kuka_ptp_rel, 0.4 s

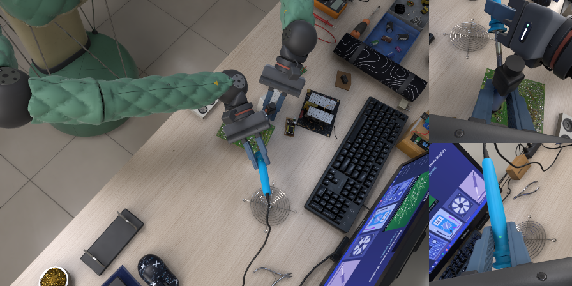R joints 103 16 -114 87 31 -81 -45, 1011 -10 150, 88 -34 -32, -46 -77 -44, 19. L joints 99 42 -101 89 -60 43 -34, 932 111 146, 27 -68 -68, -93 -37 0, 18. Torso joints 473. Base. Camera 1111 -373 1036, -23 33 -92, 72 69 7

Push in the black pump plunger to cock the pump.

R: PTP_REL {A1 -2.94, A2 -1.17, A3 1.99, A4 -1.97, A5 2.55, A6 0.11, A7 4.91}
R: GRIP(0.5)
L: PTP_REL {A1 -3.12, A2 2.95, A3 1.99, A4 2.48, A5 1.24, A6 -6.98, A7 -0.10}
L: GRIP(0.5)
SET_base({forward 0.0, left -0.2, turn_left -0.09})
